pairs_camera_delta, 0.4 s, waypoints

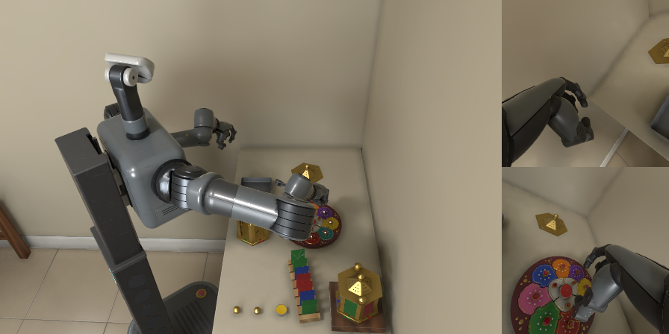R 221 139 1563, 7 73 68, 68 -53 51, 38, tips 16 10 115, 27 83 116, 6 44 75, -13 40 67. L -99 -92 1799, 6 74 67, -44 62 -65, 9, tips 17 -28 107, 26 -64 109, 6 -44 75, -13 -41 66. Base. Camera 2050, -6 -74 -67

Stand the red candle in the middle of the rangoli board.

R: position x=-2 y=-16 z=-14 rotation rx=-0.1 ry=+0.0 rz=+0.0 grip=+4 thumb thumb_x=+0 thumb_y=-3 thumb_z=+4 index index_x=+0 index_y=+3 index_z=+4 middle middle_x=+0 middle_y=+0 middle_z=+0 ring ring_x=+0 ring_y=+0 ring_z=+0 | L: position x=+0 y=+0 z=+0 rotation rx=+0.1 ry=-0.2 rz=+0.1 grip=-1 thumb thumb_x=+0 thumb_y=+0 thumb_z=+0 index index_x=+0 index_y=+0 index_z=+0 middle middle_x=+0 middle_y=+0 middle_z=-1 ring ring_x=+0 ring_y=+0 ring_z=-1 | base forward=+0 left=+0 turn_left=+0.0
